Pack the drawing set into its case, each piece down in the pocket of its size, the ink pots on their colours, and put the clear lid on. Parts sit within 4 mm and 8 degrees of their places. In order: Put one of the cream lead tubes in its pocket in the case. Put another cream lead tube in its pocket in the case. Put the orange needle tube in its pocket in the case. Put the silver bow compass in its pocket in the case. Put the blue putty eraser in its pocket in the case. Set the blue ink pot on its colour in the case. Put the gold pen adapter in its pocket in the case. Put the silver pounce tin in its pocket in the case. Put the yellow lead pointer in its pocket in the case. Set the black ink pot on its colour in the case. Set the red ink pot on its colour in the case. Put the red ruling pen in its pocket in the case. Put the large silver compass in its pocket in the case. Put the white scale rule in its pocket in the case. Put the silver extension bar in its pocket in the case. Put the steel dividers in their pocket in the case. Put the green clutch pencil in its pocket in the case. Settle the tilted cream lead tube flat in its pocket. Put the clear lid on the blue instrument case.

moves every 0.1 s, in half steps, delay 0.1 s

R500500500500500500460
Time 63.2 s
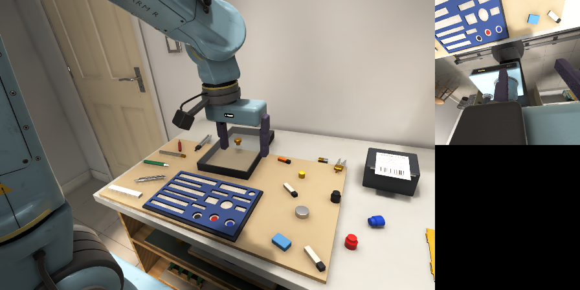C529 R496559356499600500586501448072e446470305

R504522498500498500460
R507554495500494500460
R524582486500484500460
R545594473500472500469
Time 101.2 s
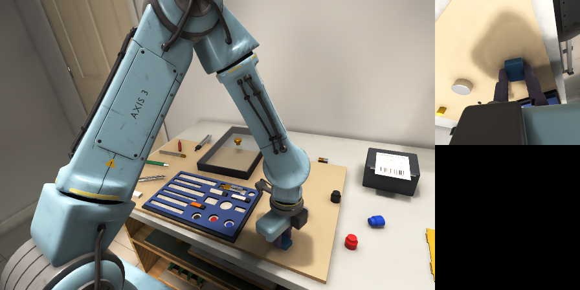C529 R524621350499600500423499437024e487497352

R498486501
R495474504
R491466510500498500500
R474472526500494500500
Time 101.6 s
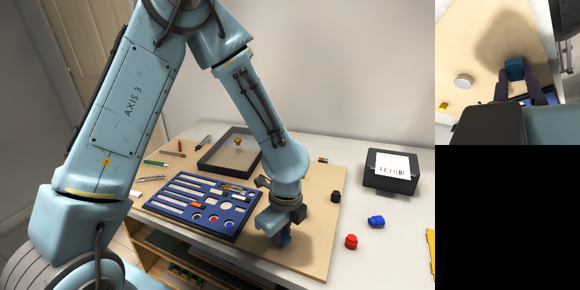C529 R523617351499600500423499437024e484495352

R455484542500488500500
R434494561500484500500
R420498574500480500500
R413500583500478500500
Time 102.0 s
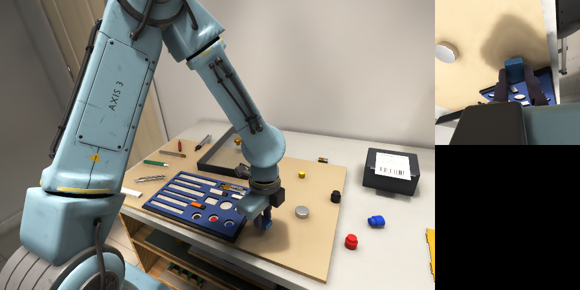C529 R512613361499600500429499429024e474492355

R411500584501478502500
R409500585503478501500
R414500580502480499500
R425504570500482500500
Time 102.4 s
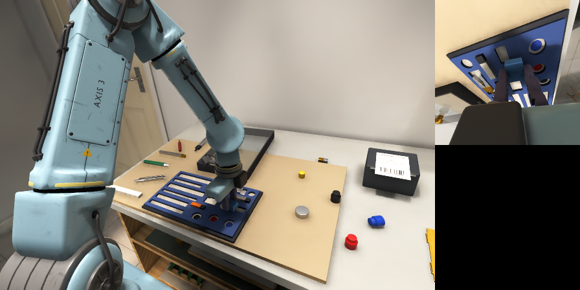C529 R492613379498600500442499418024e458491360

R444510553500486500500
R466510533500492500500
R483508516501496502500
R493504505
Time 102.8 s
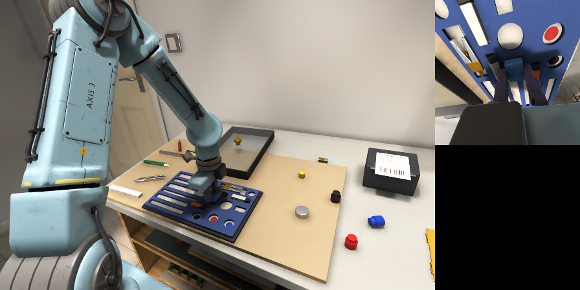C529 R481615389499600500449499414024e448493365

hold
hold
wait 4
R500500500499500498500
R497502499
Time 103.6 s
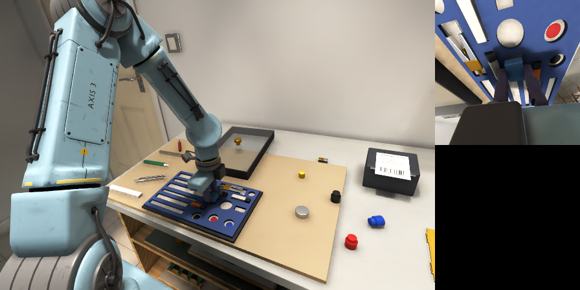C529 R481615389498600500450499414024e448494365

R497506497
R499508498500502500500
R500510500
R500510500
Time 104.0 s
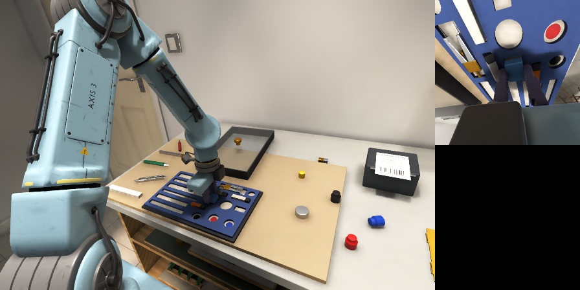C529 R481616389499600500449499414024e448494366

R500508500
R499506498
hold
R500502500
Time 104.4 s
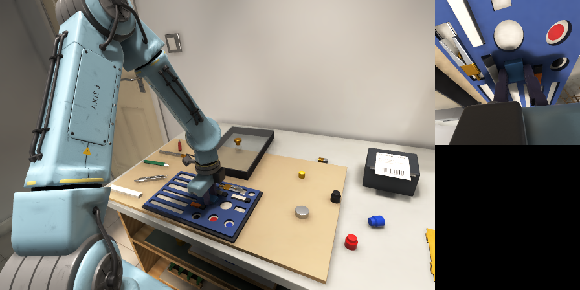C529 R481618389499600500449499414024e449495367

hold
hold
R500500500500500500510
R500500500500500500503
R500496500
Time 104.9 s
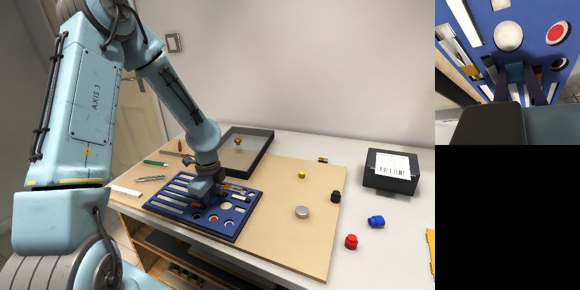C529 R481618389499600500449499414026e449495367

R500490500
R504474500
R512456497501498497500
R530454490500494494500
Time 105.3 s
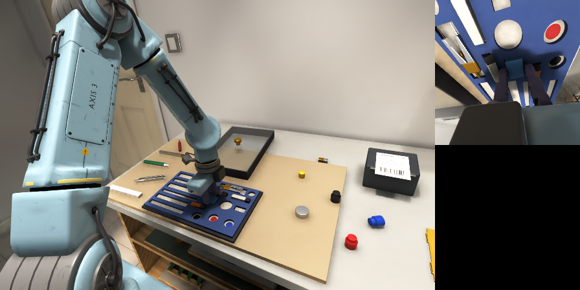C529 R481616389499600500449499414028e448494366

R560466482499490487500
R591482474500484483504
R614492467498482479500
R626498464497480477500
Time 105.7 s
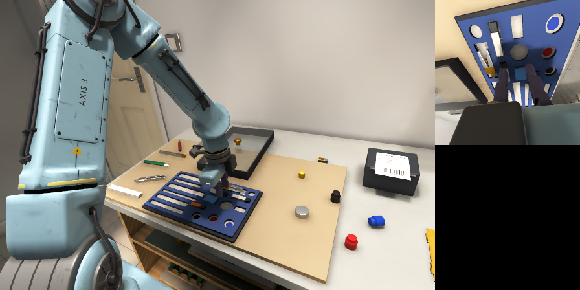C529 R493608385507600500456503410029e450490361

R629500462496478476500
R629498460494478474500
R630498460494480474500
R628498463494480474500
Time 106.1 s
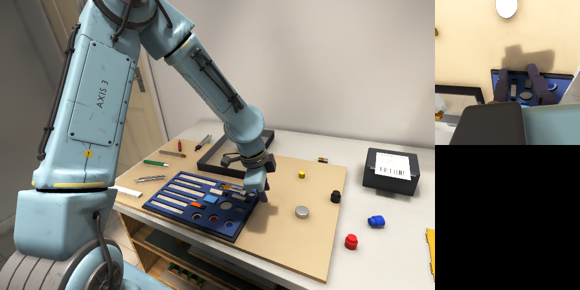C529 R522608377525597500472507404032e463492360

R631498462494480474500
R629502462492480475500
R629508460489480474500
R617520465490482476500
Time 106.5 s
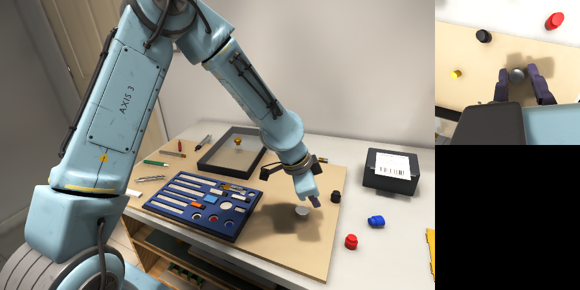C529 R550608369542591501488506401032e479497358

R601538472492484480500
R574542481494490485500
R541530490496494491500
R516516498
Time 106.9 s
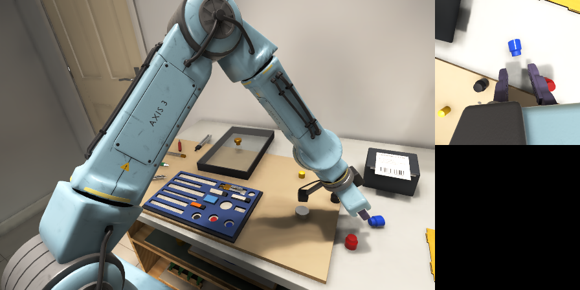C529 R572614362554584500500501400032e494506357

hold
R500502500
hold
hold
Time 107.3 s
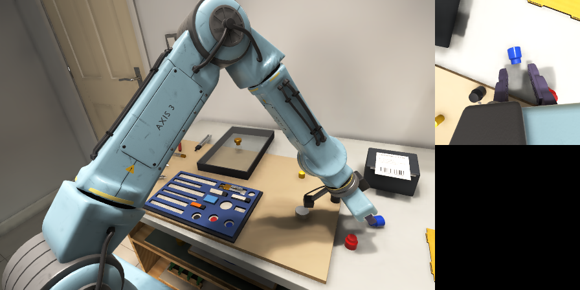C529 R574616362556583501501500400032e497509357

R500500500
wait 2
R506504500
R514510498501500502500
R519518499
R520522501
R518522501500498500500
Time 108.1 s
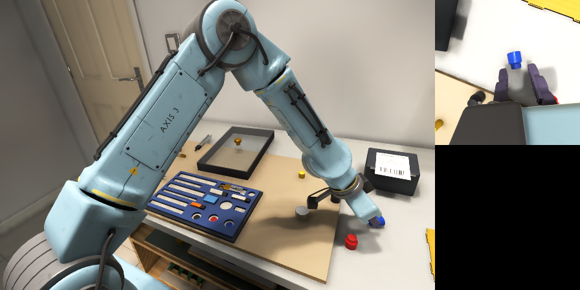C529 R576619361555583501501500400032e499510356

R514518498
R510512498
R507508501
R503504501
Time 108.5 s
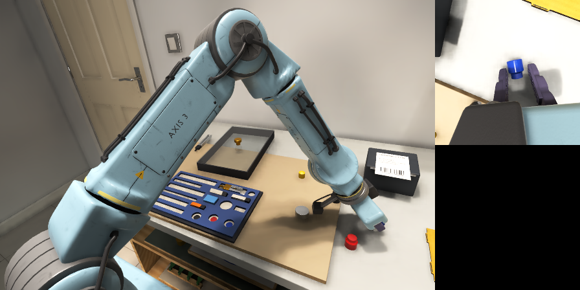C529 R580622361555583501502500400032e503514356

hold
R499500498500500500468
R500500500
hold
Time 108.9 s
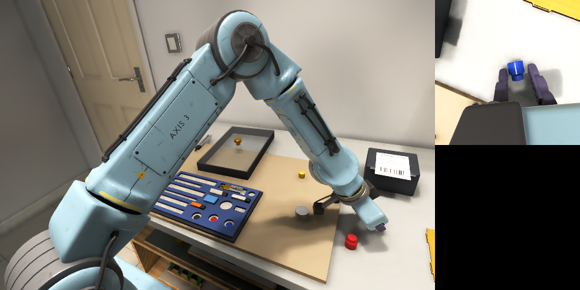C529 R580623361555583501502501400030e504514356

hold
hold
hold
hold
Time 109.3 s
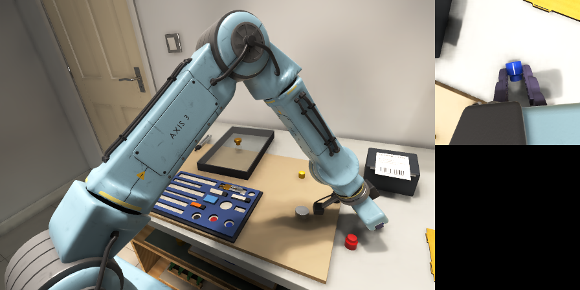C529 R580623361555583501502501400023e504514356

hold
R498492501
R496482500501502502500
R480464499507504508500
R464452502517508515500
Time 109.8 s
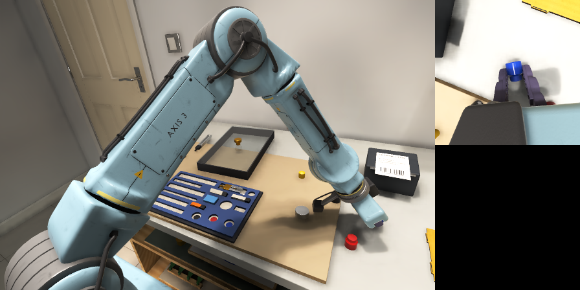C529 R579620361554584502501501400023e503513356

R437458500528516525500
R413476503538522534500
R400490504541524542500
R392498505542526545500e520466386
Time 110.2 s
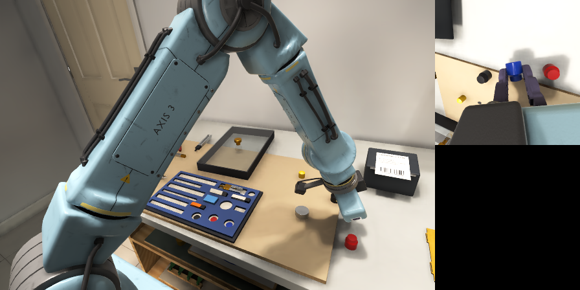C529 R564612362537591516485523404023e501500340

R390502506540528551500
R386502507539528553500
R386502506537528554500e528502400
R386500506534526557500e529512408
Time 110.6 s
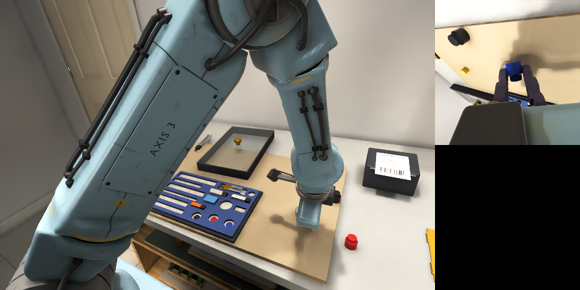C529 R539612363509592538455537419023e506495317

R385498508531526561500e534524413
R386498506529526561500e538534418
R386496506525524561500e541542427
R387496505523520562500e547554431
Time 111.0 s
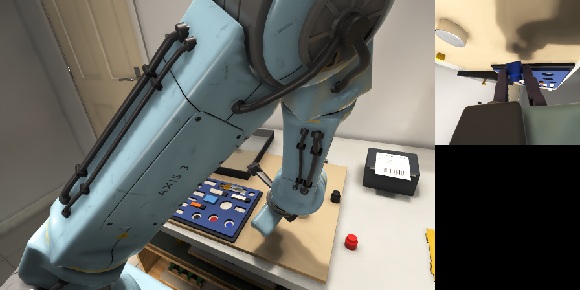C529 R515611365480579558426526439023e512499299

R405500504519516557500e548562442
R422504504515512548500e544566454
R447506502508508531500e532550472
R470506501505504517500e522534485
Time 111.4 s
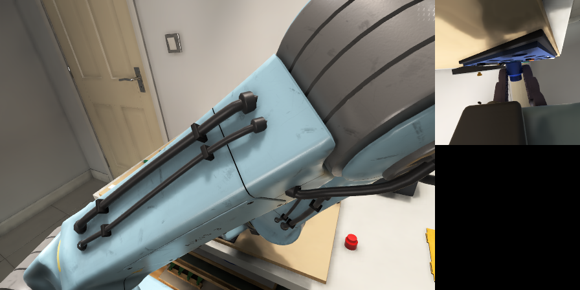C529 R496611365461559570414502449023e522511286

R489504500e510516494
R497502499e504506498
hold
hold
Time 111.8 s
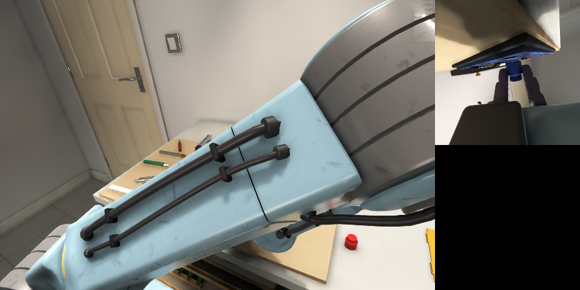C529 R494612365459557571413499450023e524516284

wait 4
R503502501503500501500
R505506502504500500500
R503510501
R500510500
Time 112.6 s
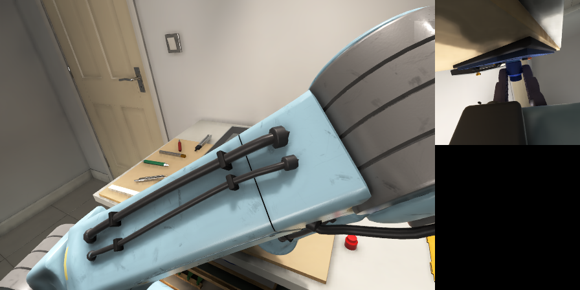C529 R494613366459555572413500450023e525518283

R500510500
R500510500
hold
R500504500
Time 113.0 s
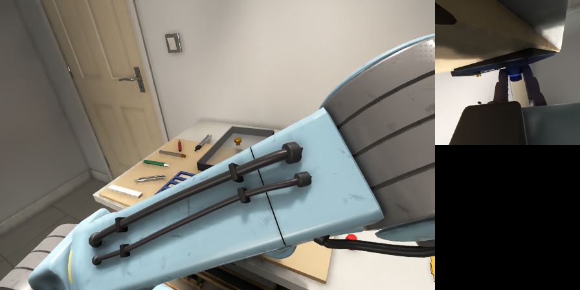C529 R494615366459555572413500450023e527521283

hold
R500500500
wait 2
R500500500500500500510
R500500500500500500503
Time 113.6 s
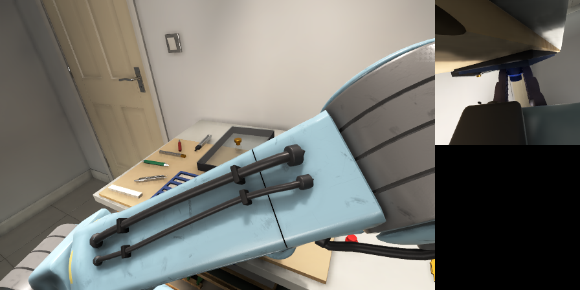C529 R494615366459555572413500450023e527521282

R500496500
R500488500
R500474500
R503454501
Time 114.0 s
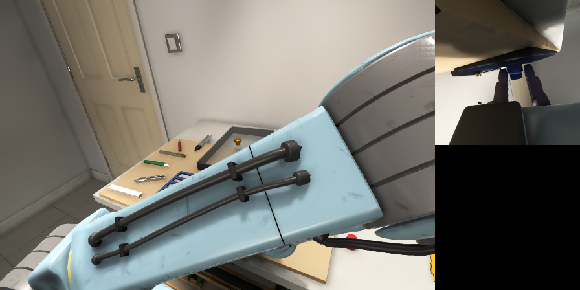C529 R494614366459555572413500450026e527520283

R507444508500496496500
R520452518502492484500
R541468533502482469511
R564486552504470451500
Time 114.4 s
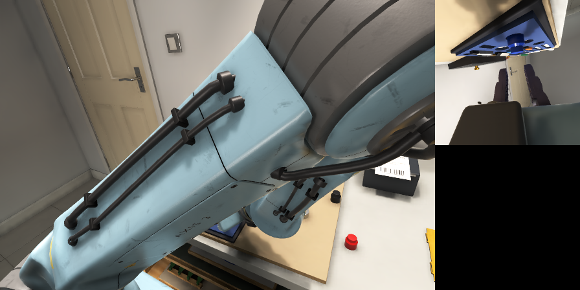C529 R496604368460557571415505448026e518506287

R583498570503460438500
R594504578503454432500
R600504580500448431500
R600504582498444432500
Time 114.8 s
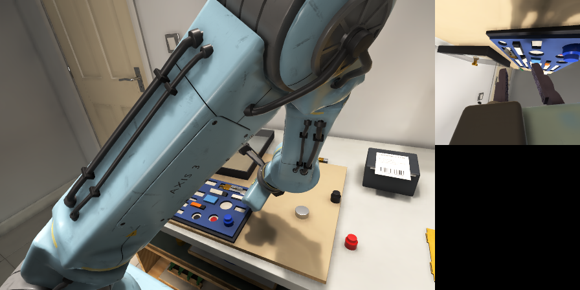C529 R513602381469571563443538428037e514500304

R600502582494440433500
R602502581491438435500
R600504580486436439500
R600504580483434442500
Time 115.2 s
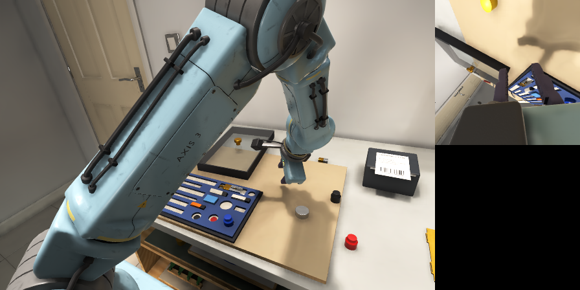C529 R535603399483586549503550413037e511502326

R597510579483434447500
R596522575480434452500
R590536571478438457500
R578552563479444463500
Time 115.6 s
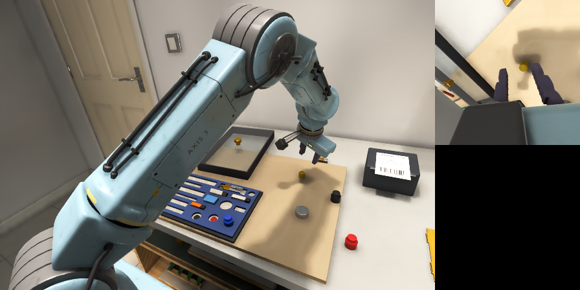C529 R556605416499594533561527426037e511515346

R561558549480456472500
R537546528487474484500
R517528515494486491500
R507512501
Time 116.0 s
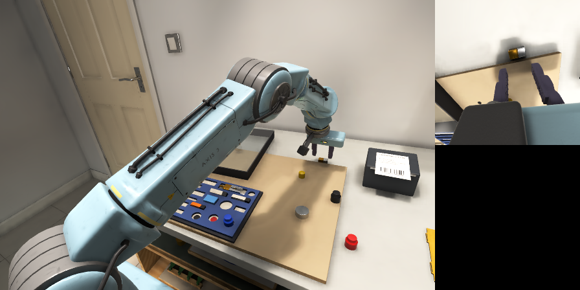C529 R569615427510597522586503448037e514534360

hold
hold
hold
hold
R503506503
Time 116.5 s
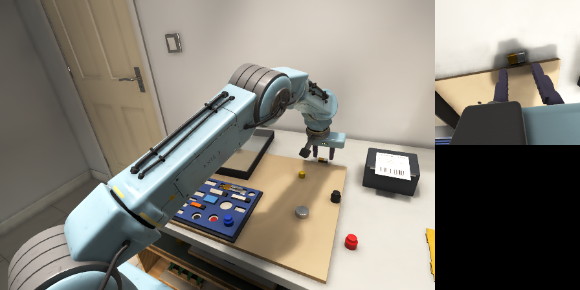C529 R570617427511597521587501450037e514536361

R506510509
R506516510
R506518509
R505520507
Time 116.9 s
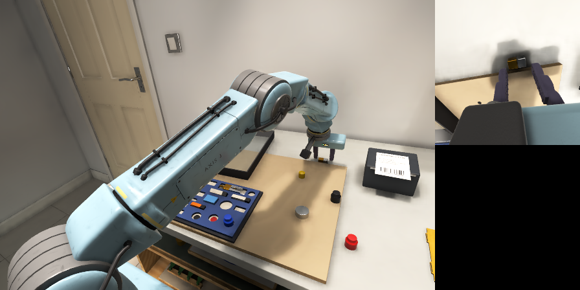C529 R571619429511597521587501450037e514539362

R502516506
R502512504
R501506502
R501502502
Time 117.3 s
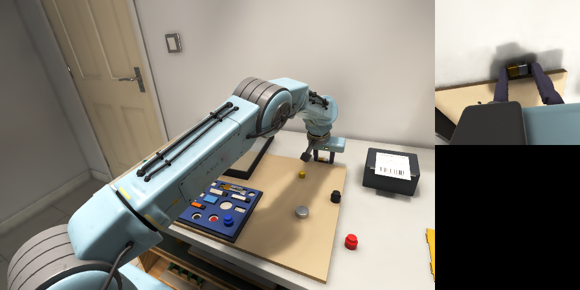C529 R572622430511597521587501450037e515543363

R500500500500498500463
hold
R500500500500500500500
hold
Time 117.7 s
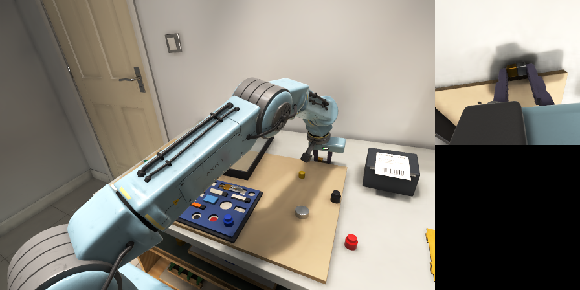C529 R572622430511597521587501451029e515543363

hold
hold
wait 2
R500494500
R497484497
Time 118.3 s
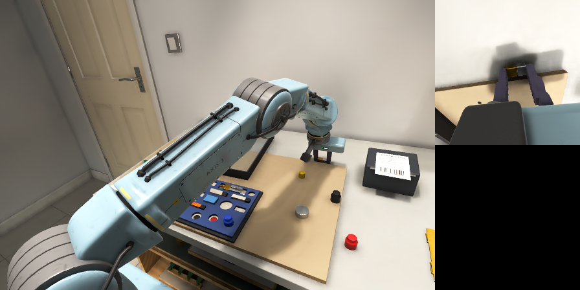C529 R572622430511597521587501450028e515543363

R487464488
R472450479
R453452465
R435464453
